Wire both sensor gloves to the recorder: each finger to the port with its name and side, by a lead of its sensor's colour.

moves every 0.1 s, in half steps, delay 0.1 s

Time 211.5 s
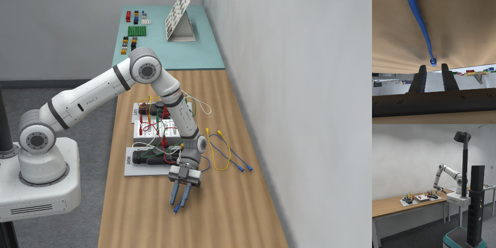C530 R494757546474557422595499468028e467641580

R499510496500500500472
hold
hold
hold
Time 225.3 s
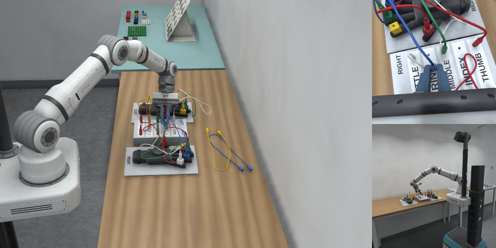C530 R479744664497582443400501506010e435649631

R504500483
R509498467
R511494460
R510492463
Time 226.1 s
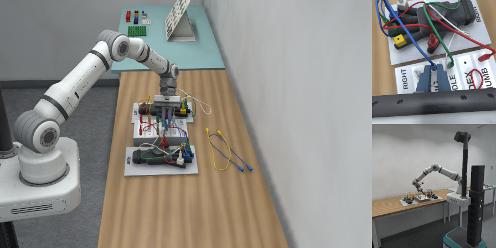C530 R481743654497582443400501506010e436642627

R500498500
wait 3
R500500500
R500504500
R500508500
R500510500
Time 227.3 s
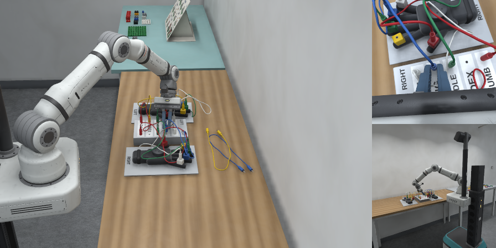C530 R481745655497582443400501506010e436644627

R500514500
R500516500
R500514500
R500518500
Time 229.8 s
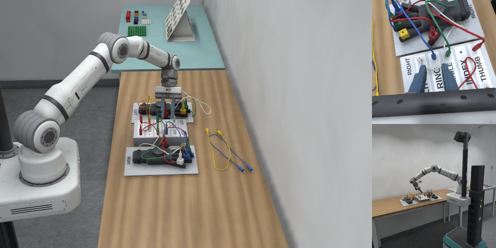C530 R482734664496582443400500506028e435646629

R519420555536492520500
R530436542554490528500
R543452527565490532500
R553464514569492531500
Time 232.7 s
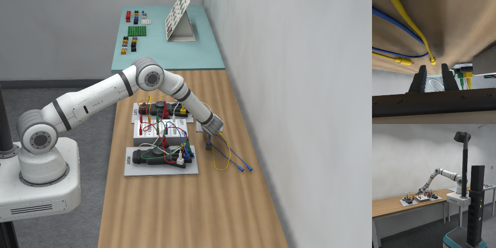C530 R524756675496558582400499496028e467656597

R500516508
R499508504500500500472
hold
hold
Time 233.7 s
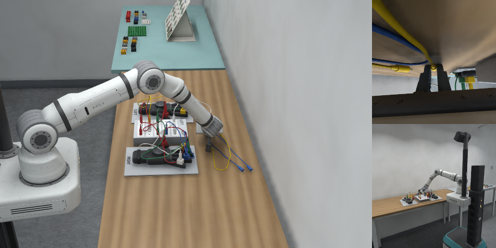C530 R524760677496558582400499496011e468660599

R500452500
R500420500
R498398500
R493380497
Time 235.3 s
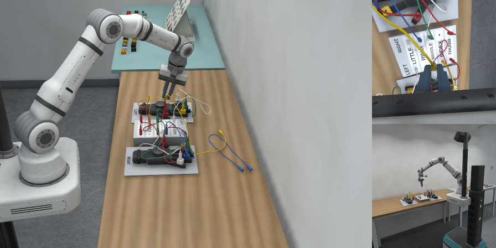C530 R478712661473596496404473501011e434617603

R432542465430496473500
R446568472436496472500
R462588476447494474500
R478594487467496483500
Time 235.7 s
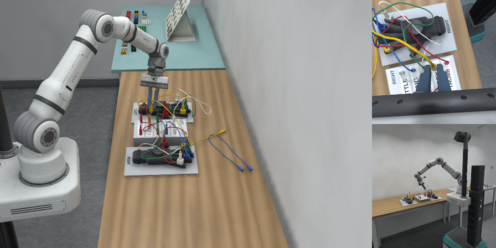C530 R465723654492586450400495507011e426621616

R490586494
R498566499
R498546500
R498522500
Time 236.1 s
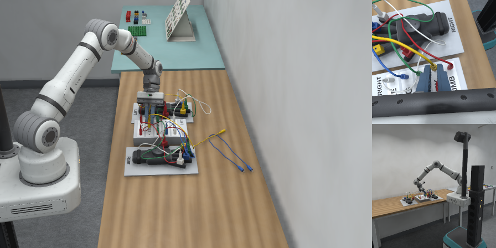C530 R463739653497581441400500506011e426632626

hold
R500500500
hold
hold
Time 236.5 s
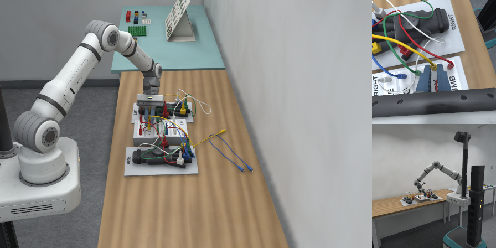C530 R463741653497581442400500506011e427634627

R500502502
R500506502
R500510502
R500510502
R500510500
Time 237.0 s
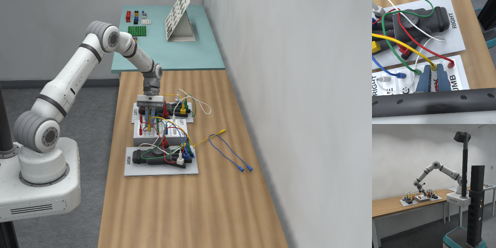C530 R463743653497581442400500506011e427635627

R500512500
R500512498
R500512500
R500512500
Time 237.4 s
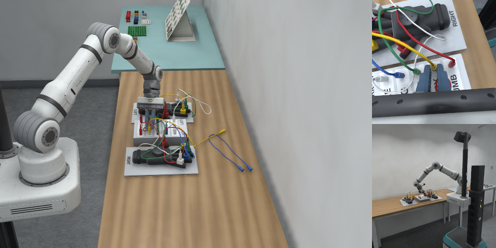C530 R463745653497581442400500506011e428636628

R500514500
R500514500
R500516500
R500520500
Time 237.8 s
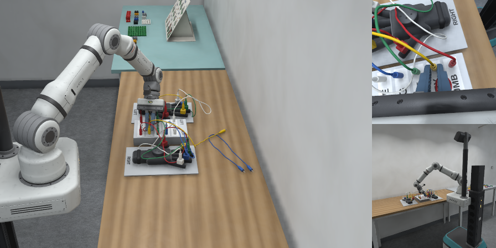C530 R463746653497581441400500506011e428638629

R500522500
R500520500
R500524500
R502502501500500500500
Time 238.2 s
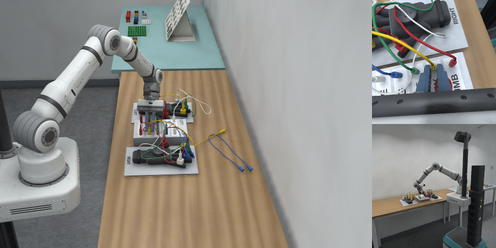C530 R463748653497581441400500506011e428639629

R500500502502500500500
hold
hold
hold
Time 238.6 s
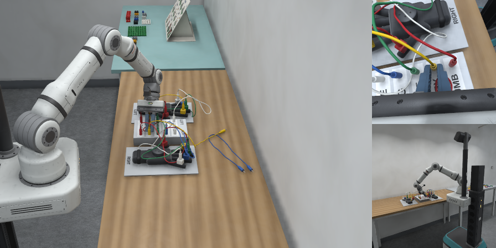C530 R463748653497581441400500506011e428639629

hold
R500500500502500500517
hold
R500498500
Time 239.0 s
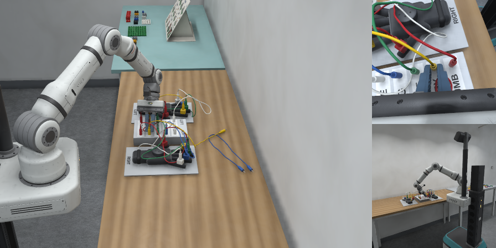C530 R463748653497581441400500506011e428638629

hold
hold
hold
hold
R500484510
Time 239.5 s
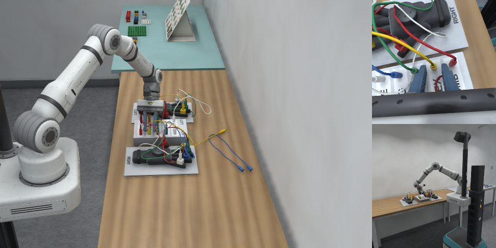C530 R463748653497581442400500506028e428638629

R502466524
R502442543
R503422557500498502500
R505408567507498504500
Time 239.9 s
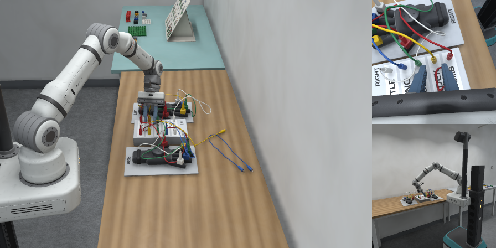C530 R464739660497581442400500506028e427637629

R510404570516500508500
R523414564535500517500
R539430554555500526500
R558448538567502530500
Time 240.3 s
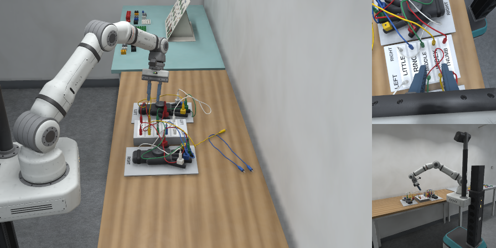C530 R467720674490590458401490504028e426634627

R571466522569504531500
R580482510570508527500
R584492499573512522500
R586496490573516514500
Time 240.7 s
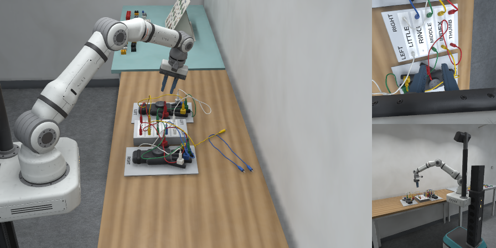C530 R482713678470595507405470497028e437627614

R591498487571520506500
R599502485568526494500
R605502482564532485500
R611506476554538477500
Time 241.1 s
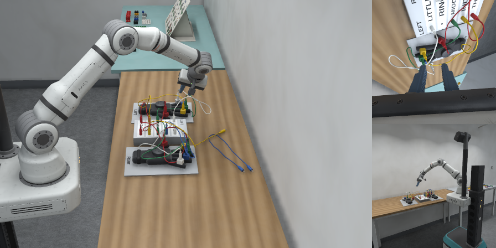C530 R502713676474577558404472495028e447625599

R617514473545542471500
R616538469530544468500
R609566466518544471500
R584598472507536478500
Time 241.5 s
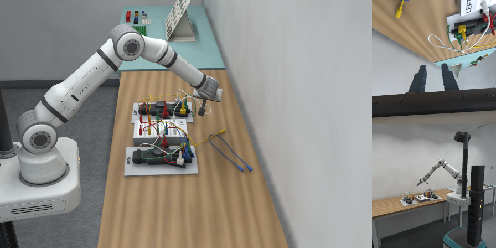C530 R526718670510559580402491519028e453626590

R557620478497526486500
R526620490494516493500
R507604496
R498578500498502499500
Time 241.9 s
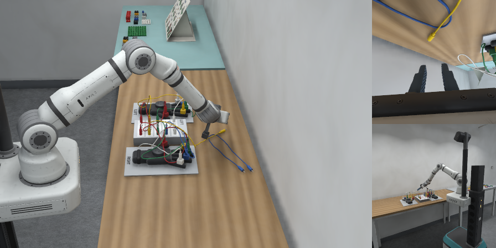C530 R537741666528557577406500534028e461639592

R498552500
R498528500
R498510499
hold
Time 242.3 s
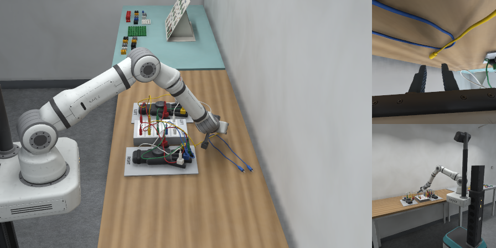C530 R537750666529557577406500535028e465647595

hold
R506510517500510500500
R510522533500520500500
R512530542500526500500
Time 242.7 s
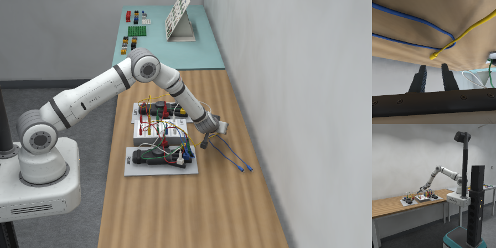C530 R538752668532557575408500539028e464647596

R514528542500526500500
R511526530500516500500
R508522519500506500500
R504516507
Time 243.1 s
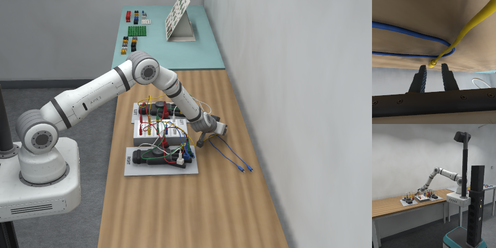C530 R541758676543557570415500552028e463653603

R501508504500500500472
R500502500
hold
hold
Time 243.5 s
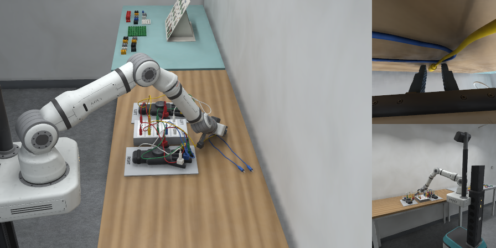C530 R541759676543557570415500552023e463655604

hold
hold
hold
hold
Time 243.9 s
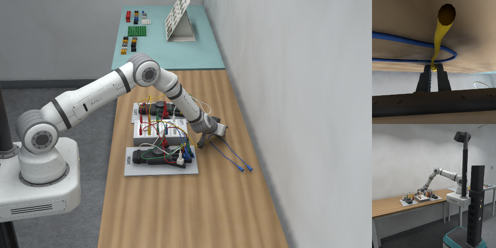C530 R541759676543557570415500552011e463655604

hold
R498498500
R498480500
R500454500
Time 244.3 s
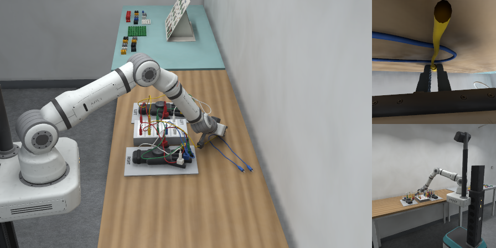C530 R541759676543557570415500552011e463655604

R500422500
R500400500
R494384499502496501500
R487376497506488501500
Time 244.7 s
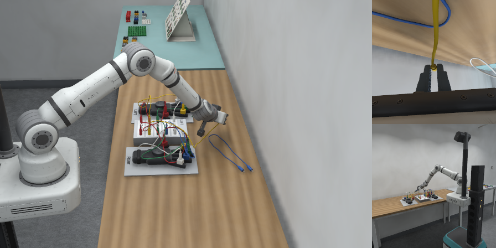C530 R541742677543557570414500552011e460645602

R473384492509468504500
R458400487509450510500
R443424474489448513500
R433442467465452508500
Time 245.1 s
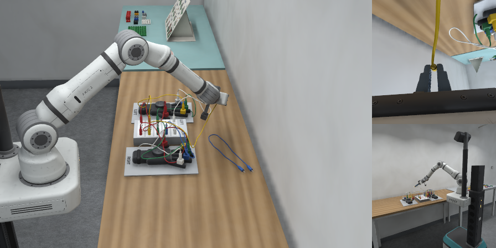C530 R534719674520556581404494528011e455631594

R427456462450454508500
R430470457443456511500
R438482453434462509500
R442488452429470504500
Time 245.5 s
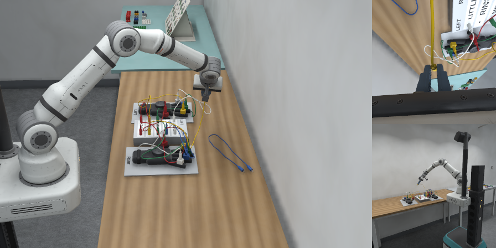C530 R519710665493582557400492499011e450623591

R443494452426480499500
R447500451424486493500
R452508452425490489500
R454516453425492485500
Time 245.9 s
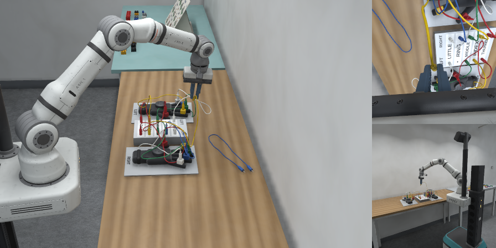C530 R508709655490599506401490491011e443621598

R459530456424494483500
R467544463428494480500
R477570473442494481500
R485590481459494485500
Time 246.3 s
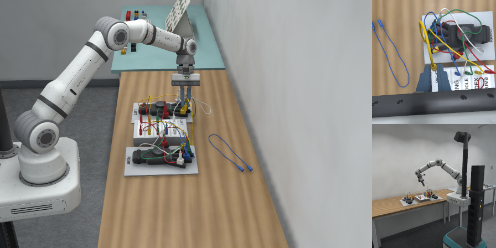C530 R500716646503589455401499490011e438626610

R491596488477496491500
R495586495
R499566496
R500546490
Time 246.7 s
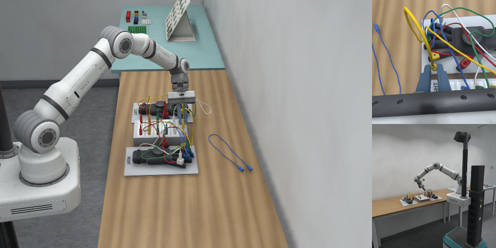C530 R499735644509581442401503488011e440637619

R502526481
R504512472
R505502468
R503500469
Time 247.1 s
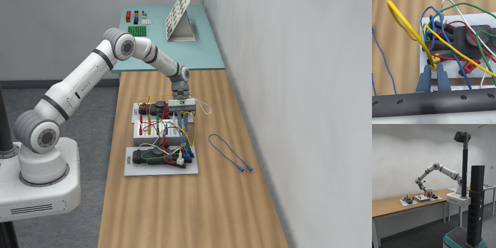C530 R499740640509581443401503488011e442638619

R501496471
R503494477
R502496483
R502496491
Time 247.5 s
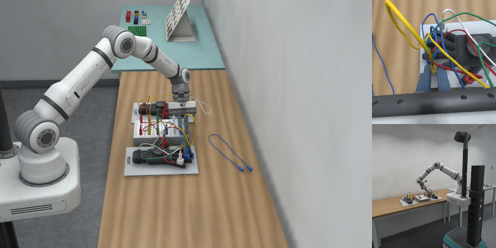C530 R500739634509582443401503488011e442635616

hold
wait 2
R498502500
R498506499
R498508499
